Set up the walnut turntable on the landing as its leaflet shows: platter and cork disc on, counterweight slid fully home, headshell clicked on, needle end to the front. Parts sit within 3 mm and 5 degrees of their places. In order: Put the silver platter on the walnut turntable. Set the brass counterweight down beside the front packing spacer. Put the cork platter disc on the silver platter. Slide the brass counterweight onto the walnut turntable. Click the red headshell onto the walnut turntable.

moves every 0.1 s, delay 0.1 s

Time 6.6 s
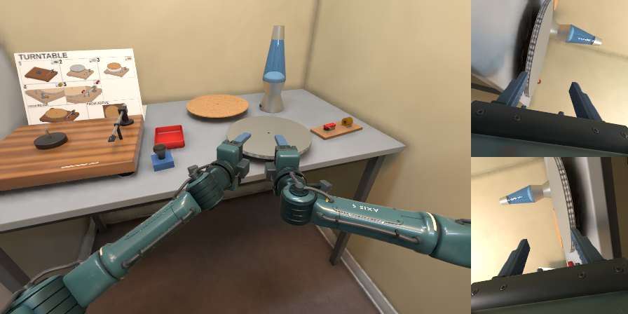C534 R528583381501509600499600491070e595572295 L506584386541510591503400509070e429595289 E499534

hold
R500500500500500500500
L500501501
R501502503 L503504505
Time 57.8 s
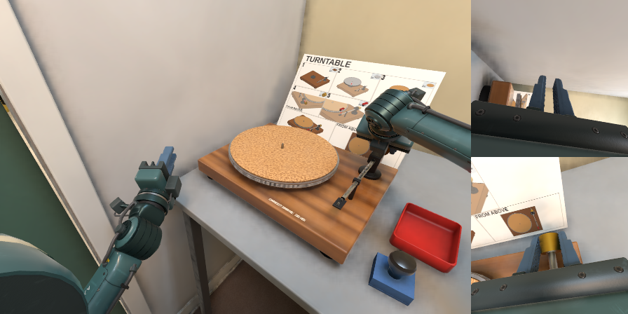C534 R597579378550570551572500430030e589542277 L459575368506481598495402481014e422615255 E526534

R488500488
R489500489
R492499491
R494500494
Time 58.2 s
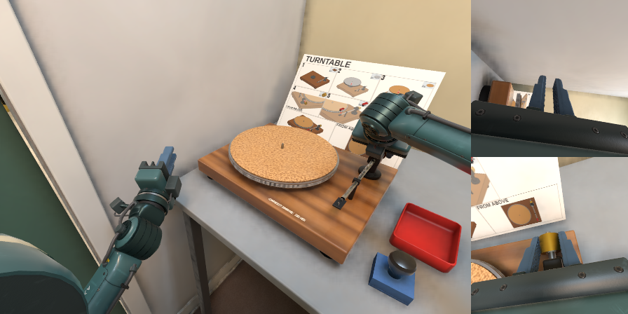C534 R593579374550570552572500431030e593542275 L459575369506481598495402481014e422615255 E526534

R496500496
hold
hold
R498500498499499500515
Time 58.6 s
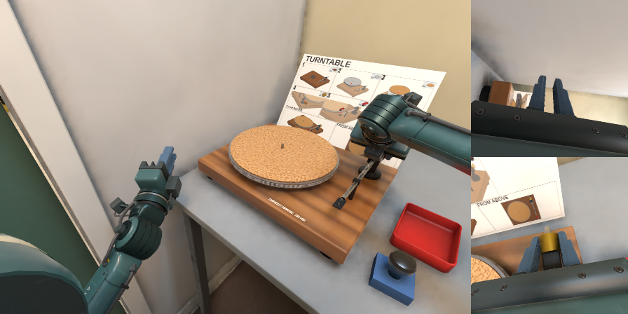C534 R591579372550570551572500430030e593542274 L459575368506481598495402481014e421615255 E526534

hold
R498500498500500500500
R500501500
hold
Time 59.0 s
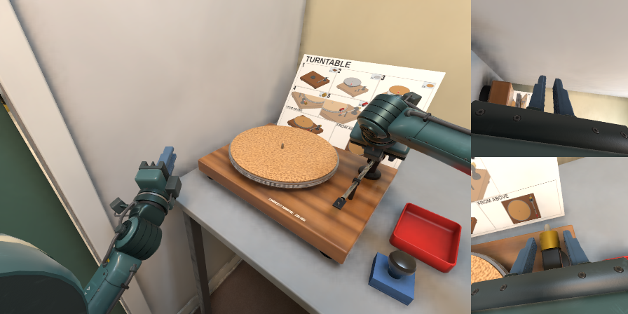C534 R591579371550570551572500430045e594542274 L459575369506481598495402481014e422615255 E526534

hold
R500494500
R499487499
R499477497
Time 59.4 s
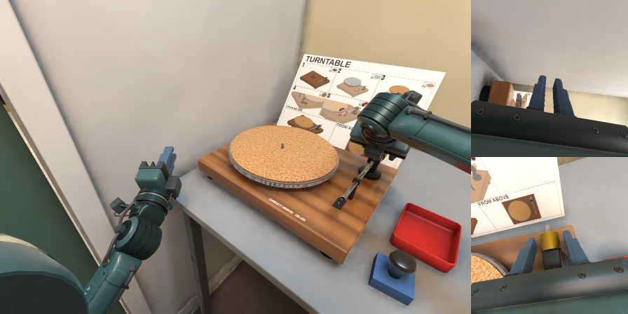C534 R591578371550570551572500431045e594542274 L459575369506481598495402481014e422615255 E526534

R501471494500500499495
R510475488499501497500
R521485480498502495500
R532495471497503493500
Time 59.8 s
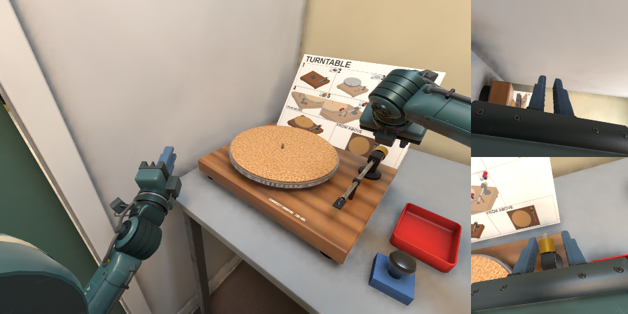C534 R593567367552569550571497430040e596537273 L459575369506481598495402481014e422615255 E526534

R539500465497504491500
R541501462498505492500e530495472
R540501460499506493500e529497470
R539499459499507493500e527499468
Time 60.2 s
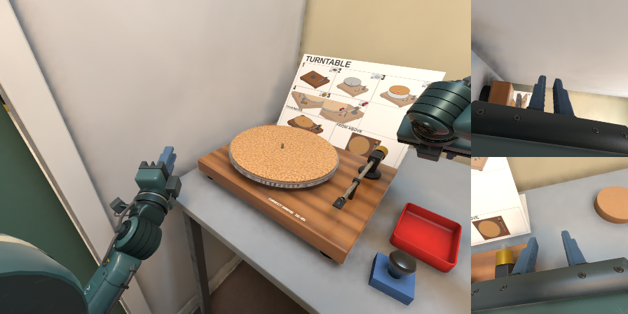C534 R610566352563563545566486426040e608535262 L459575369506481598495402481014e421615255 E526534

R538498459500507494500e524500469
R537497458501508495500e522498467
R537497457501509496500e520499466
R536497457501509497500
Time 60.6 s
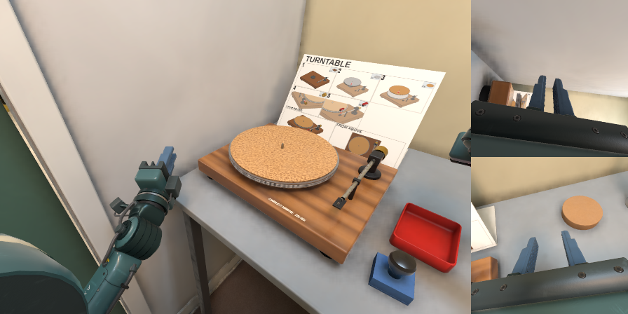C534 R626565334573557538556482419040e619534248 L459575369506481598495402481014e422615255 E526534

R534496456502509498500
R533496456503510499500
R532496455503510499500
R531497455503510500500
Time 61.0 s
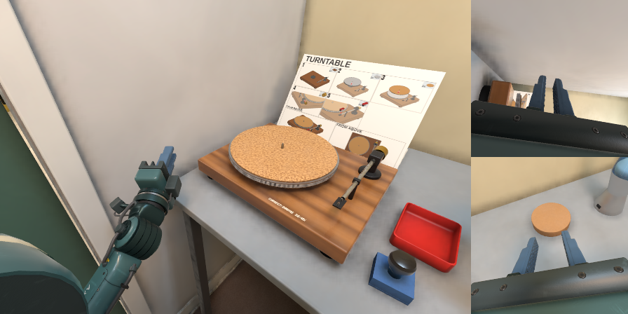C534 R641564314579554529544484411040e626536231 L459575369506480598495402481014e421615255 E526534

R531497454504511501500
R530498453504512502500
R529499452504512503500
R527500452504513504500
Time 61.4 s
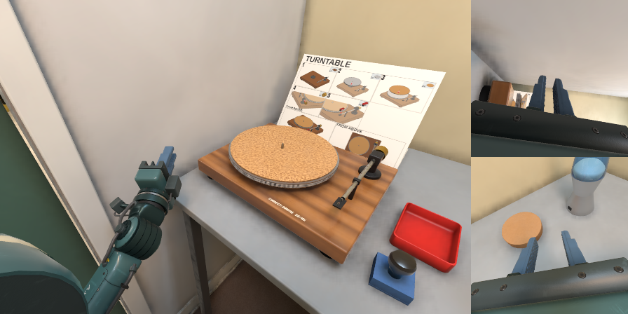C534 R654562294582554519529489405040e630538214 L459575369506481598495402481014e421615255 E526534

R527501451504513504500
R526502450504513505500
R525504450504514506500
R524505450504514506500
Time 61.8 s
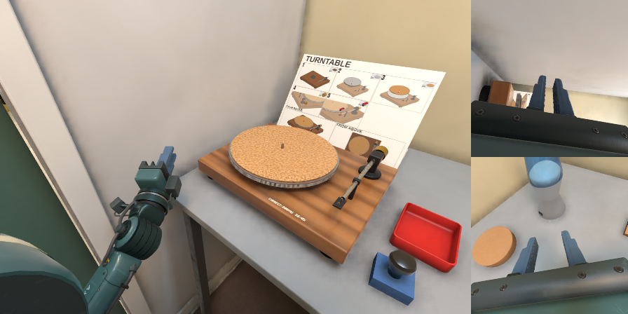C534 R665563272581559507510497401040e629540197 L459575369506481598495402481014e421615255 E526534

R523506450504514506500
R522508449504515507500
R521509449504515508500
R520511449503515509500
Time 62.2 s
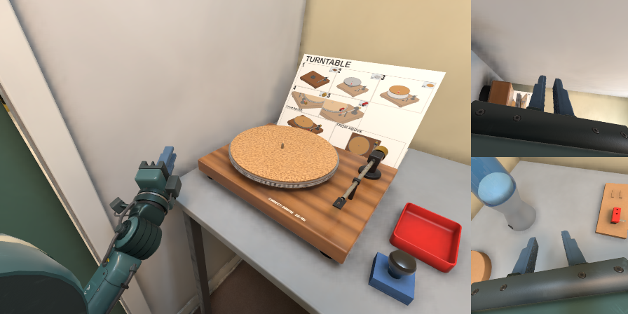C534 R675566251575566494488503401040e626542182 L459575369506481598495402481014e421615255 E526534

R519513449503516509500
R518514450503516510500
R516515451502515510500e492505484
R515516452501515510500e493506488 Le498501503
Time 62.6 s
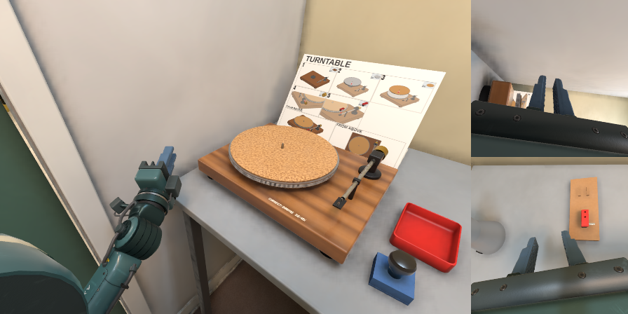C534 R682571231563575482468505405040e621543172 L459575369506481598495402481014e421615255 E526534

R513516456501514510500
R510512466501511508500
R506509477501508505500
R503504489
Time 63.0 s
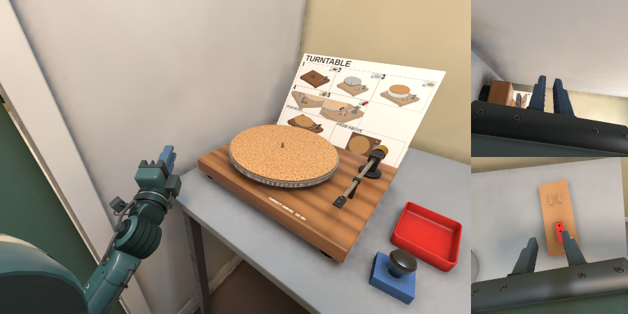C534 R688577212546584472448500415040e619544168 L459575369506480598495402481014e421615256 E526534

hold
R500500500
hold
hold
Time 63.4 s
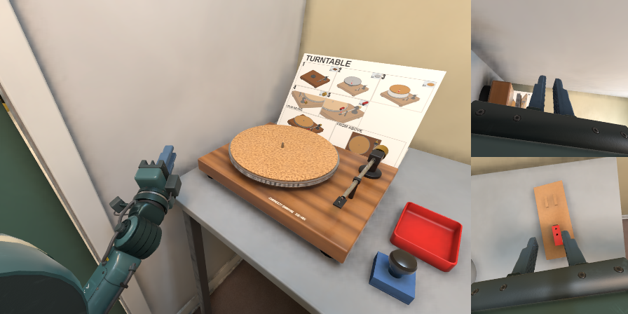C534 R689578210545585472446500416040e618544167 L459575369506481598495402481014e421615256 E526534

hold
hold
hold
hold
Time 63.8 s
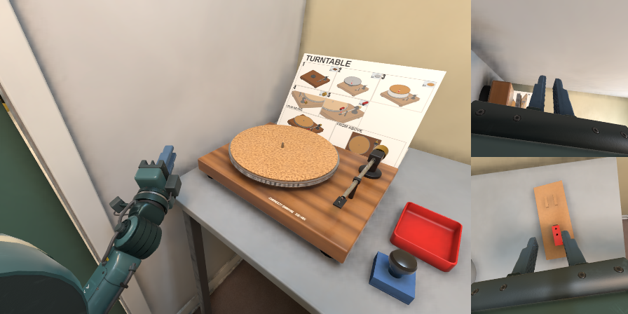C534 R689578210545585472446500416040e618544167 L459575369506481598495402481014e421615256 E526534

R501507496
R502516491500501500500
R504524489
R506528490
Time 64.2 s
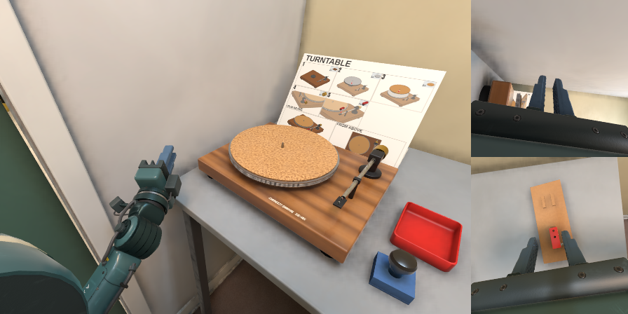C534 R689582207545585471446500416040e618544166 L459575369506481598495402481014e421615256 E526534

R507527492
R507522494
R505515497
R503510498
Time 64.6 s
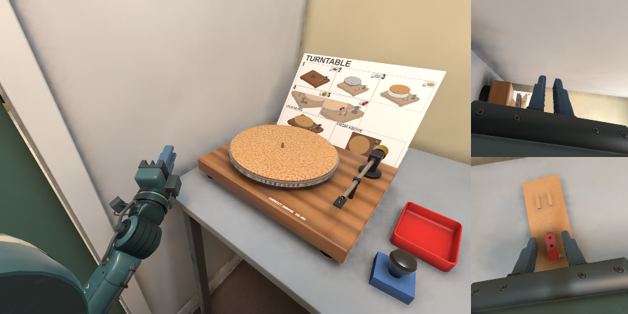C534 R692592205545585471446500416040e617544164 L459575369506481598495402481014e421615256 E526534

R501505499500500500500
hold
hold
R500500500500500500460
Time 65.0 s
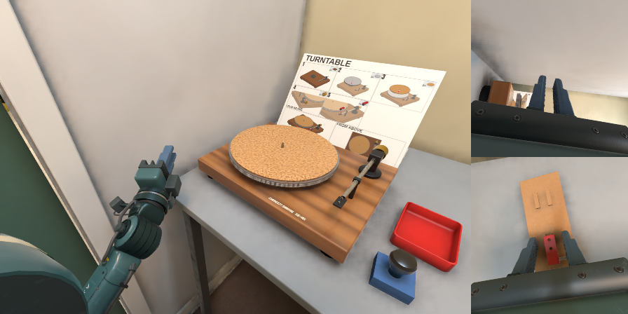C534 R693595204545585471445500416040e617544165 L459575369506481598495402481014e421615256 E526534

hold
hold
hold
hold
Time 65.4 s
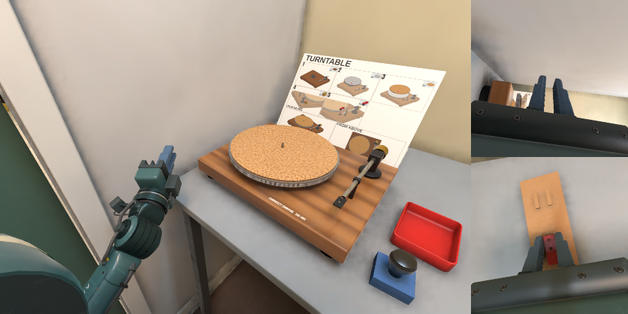C534 R693595204545585471445500416020e617544165 L459575369506481598495402481014e421615256 E526534

hold
hold
hold
R500493500
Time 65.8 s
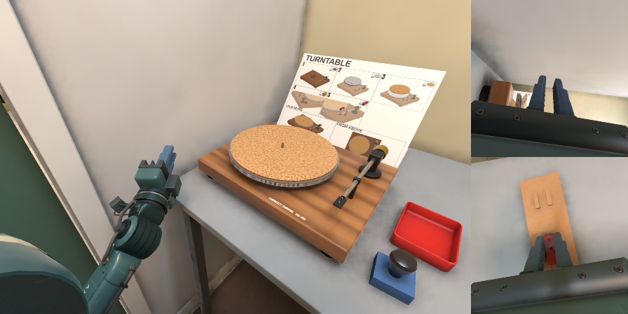C534 R693595204545585471445500416017e617544165 L459575369506481598495402481014e421615256 E526534

R500486501
R497478503500499501500e500504500 Le500499500
R492476506501497502500
R481483514503494505500
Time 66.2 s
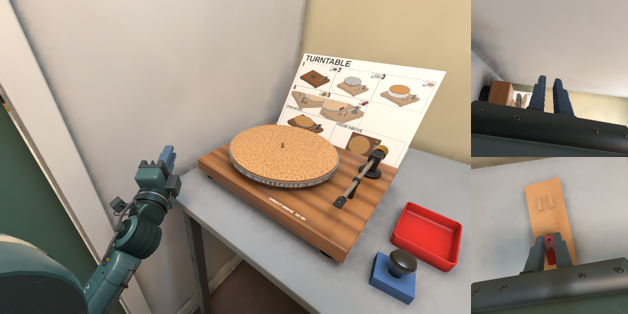C534 R692588205544585472447500415017e617545165 L459575369506481598495402481014e421615256 E526534

R470493523504491508500
R462500530505488510500
R457504533506486511500
R455503534507486511500
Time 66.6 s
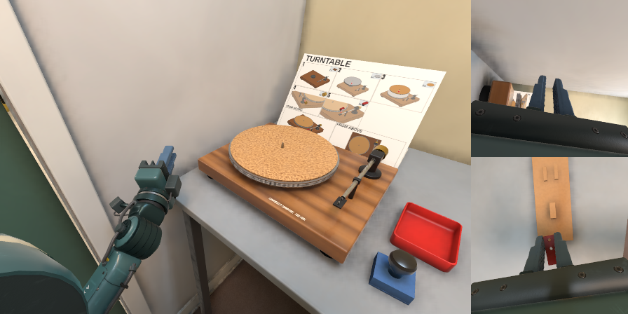C534 R680585214539590482458500409017e616545163 L459575369506481598495402481014e421615256 E526534

R454502535508486511500e498505499
R453500536508485511500
R453499537507485510500
R453498536507486509500
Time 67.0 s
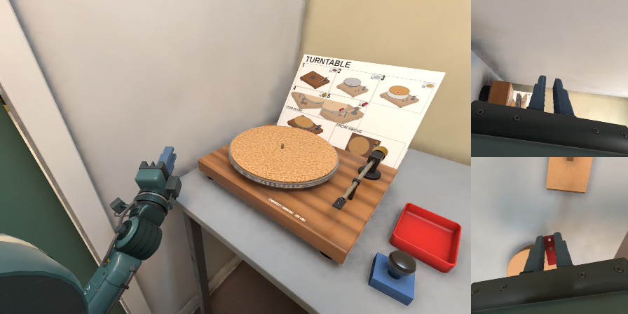C534 R661586228526597499478505403017e615547162 L459575369506480598495402481014e421615255 E526534

R453496536508486508500
R453494536508486507500
R454493536507487507500
R454492536507488506500
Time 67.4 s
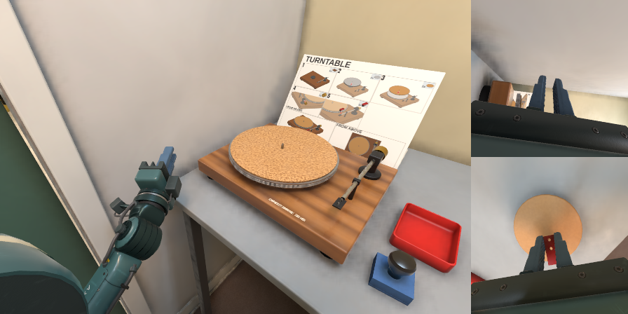C534 R641584244514598514498514401017e617546164 L459575369506481598495402481014e421615255 E526534

R454491536507488505500
R455490535507488504500
R455489535507488503500
R455488535507488502500
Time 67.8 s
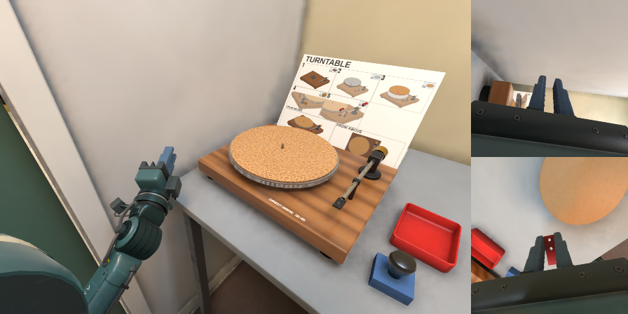C534 R619580261503596526516525405017e621543172 L459575369506481598495402481014e421615255 E526534

R456488534507489501500
R456488534507490499500
R456488534506490498500e510484541
R457487535505490497500
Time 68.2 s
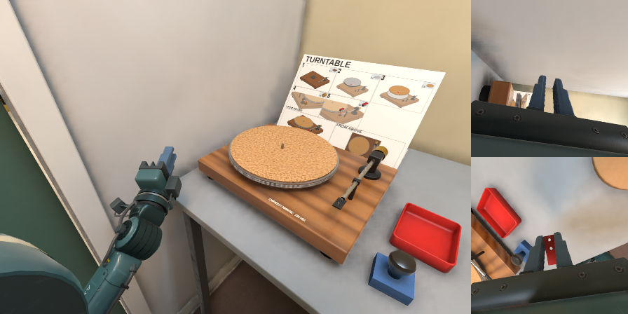C534 R599575276498594535531534411017e627540185 L459575369506481598495402481014e421615255 E526534

R458487534505491496500
R458489534505491495500
R458490534504491494500e496478557
R458491534503492492500e489475561
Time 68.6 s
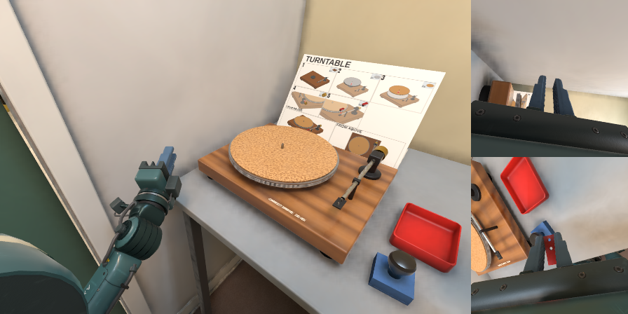C534 R583570289499591541544537418017e629532208 L459575369506481598495402481014e421615255 E526534

R459492534502493490500e482476564
R459494534501493488500e474476565
R460497534500494486500
R462501533499494484500
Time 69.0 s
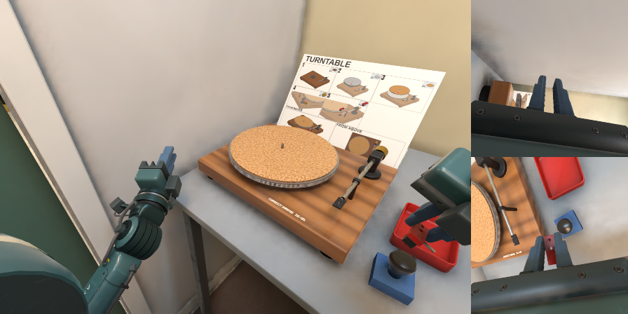C534 R565567304507590543558531425017e622521235 L459575369506481598495402481014e421615255 E526534

R464504532498495483500
R467506528497496483500
R471508524496497484500
R480508518496497488500e461493527
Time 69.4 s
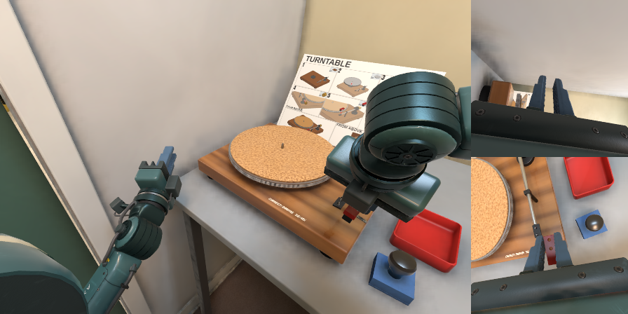C534 R548569319529587540570510429017e602514260 L459575369505481598495402481014e421615255 E526534

R488506512497498492500
R494503505499499496500
R498501501
hold
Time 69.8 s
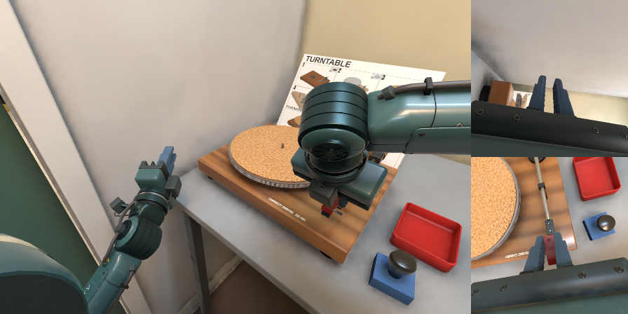C534 R543571323537585538572500430017e590512269 L459575369506481598495402481014e421615255 E526534

hold
hold
hold
R505501504
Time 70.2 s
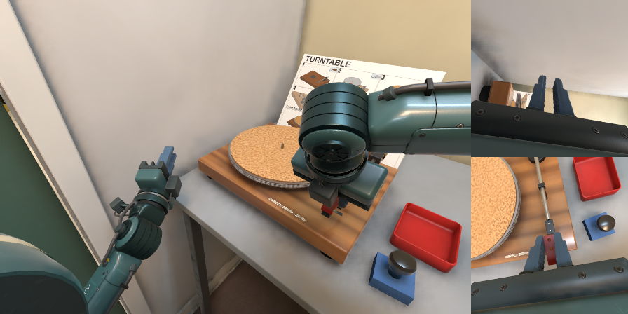C534 R544571323537585538572500430017e590512269 L459575369506481598495402481014e421615256 E526534

R510503509
R513505512
R513505511
R509505508
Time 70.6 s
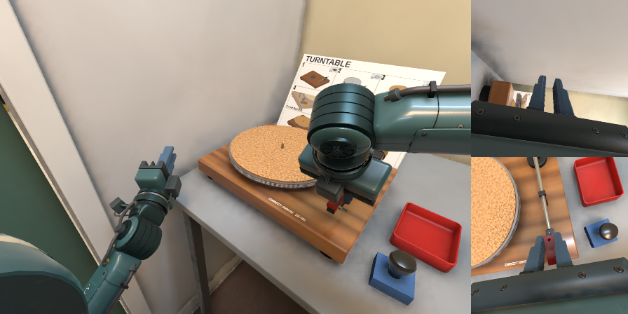C534 R548572327537585538572500430017e591513268 L459575369506481598495402481014e421615255 E526534

R504505504
R501503501
hold
hold
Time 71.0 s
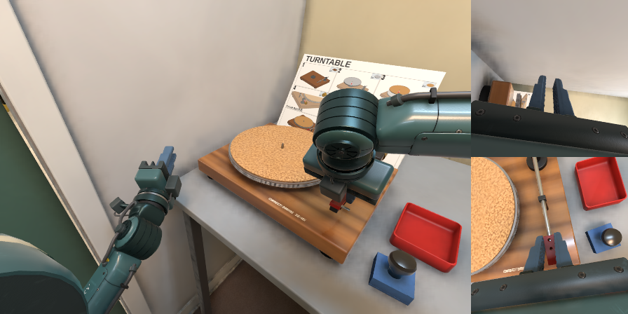C534 R550574328537585538572500430017e593515268 L459575369506481598495402481014e421615255 E526534

hold
R500502500
R500503500
R500505500
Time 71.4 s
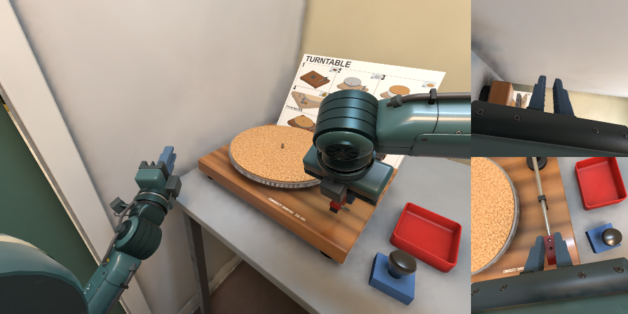C534 R550574328537585538572500430017e593515268 L459575369506481598495402481014e421615256 E526534

R499506500
R499507500
R500507500
R500508500
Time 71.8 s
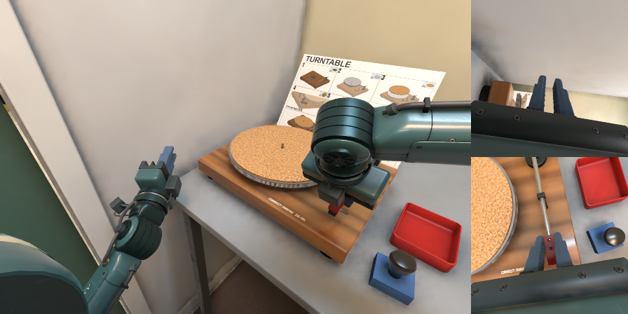C534 R550576328537585538572500430017e593516269 L459575369506480598495402481014e421615256 E526534

R500510500499500500500
R500511500
R500510500
hold
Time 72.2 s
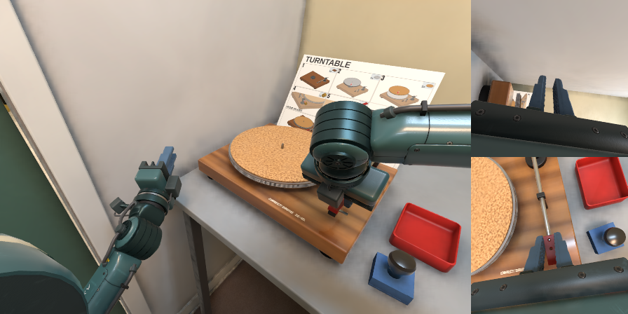C534 R550577329538584539572500430017e592516270 L459575369506480598495402481014e421615256 E526534

hold
R500507500
R500504500
R500500500
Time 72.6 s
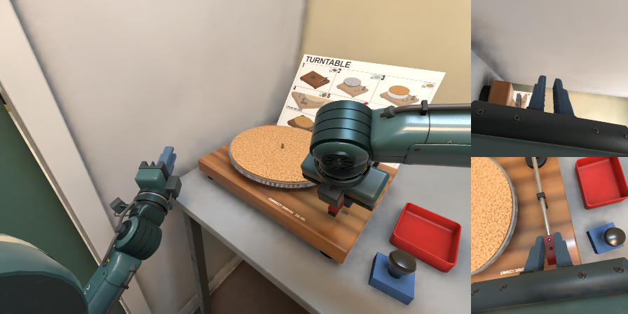C534 R550577329538584539572500430017e592516270 L459575369506480598495402481014e421615256 E526534

R500498500
R500497500
hold
hold
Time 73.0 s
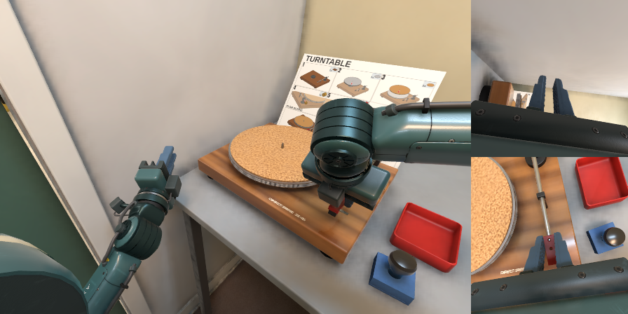C534 R550576328537585538572500430017e592516269 L459575369506481598495402481014e421615255 E526534

R500497500500500500513
hold
hold
hold
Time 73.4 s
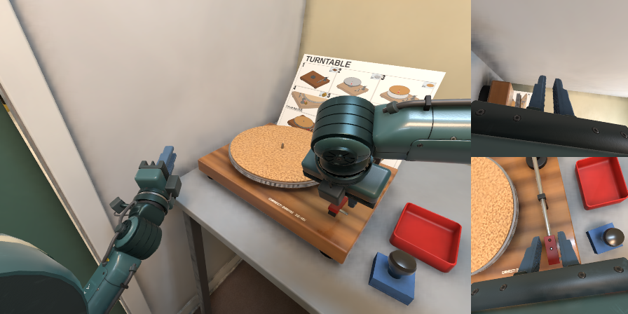C534 R550576328537584538572500430030e593516269 L459575369506480598495402481014e421615256 E526534

R500498499
R499494498
R497486497
R496478496
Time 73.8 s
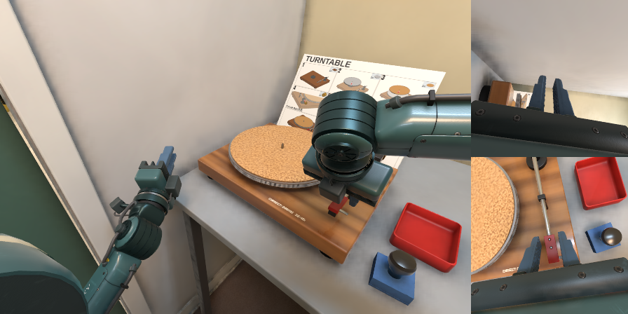C534 R549574328537585538572500430030e593515269 L459575369506481598495402481014e421615256 E526534

R495472495
R494470494e495483494
R493470493e494482494
R492471492
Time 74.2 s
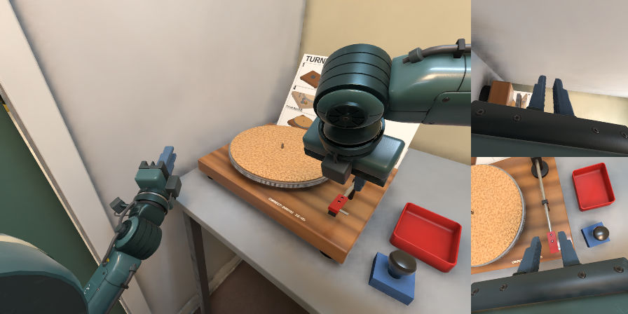C534 R547562326537585538572500430030e591509267 L459575369506481598495402481014e421615255 E526534

R493477493
R495484495
R498491498
R499496499
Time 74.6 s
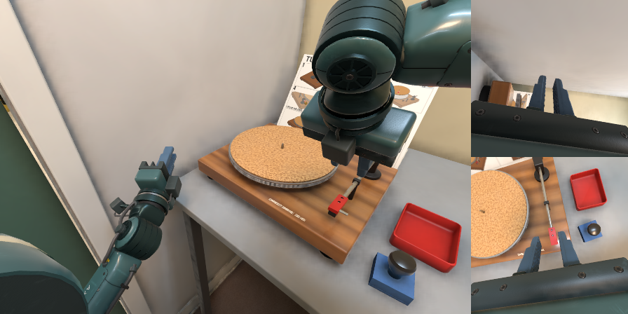C534 R544553323537585538572500430030e589505265 L459575369506481598495402481014e421615255 E526534

R500499500
hold
hold
hold
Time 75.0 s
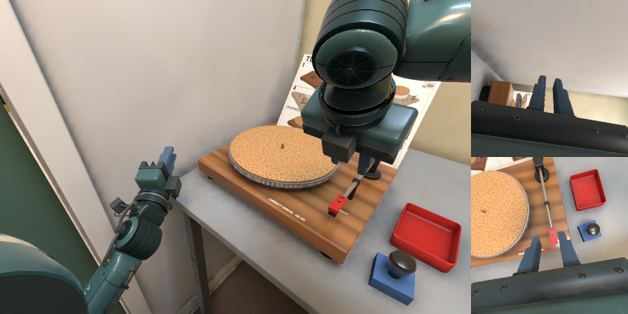C534 R544552323537585538572500430030e589504265 L459575369506481598495402481014e421615255 E526534

hold
hold
hold
hold
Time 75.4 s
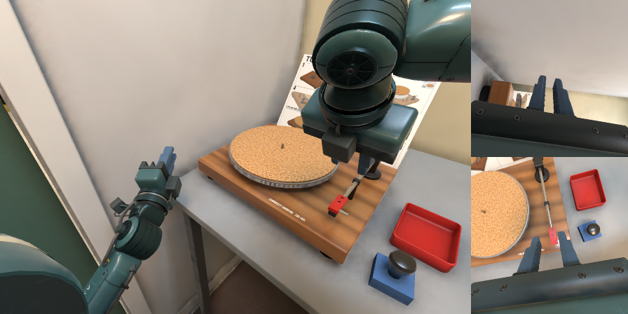C534 R544552323537585538572500430030e589504265 L459575369506481598495402481014e421615255 E526534

done
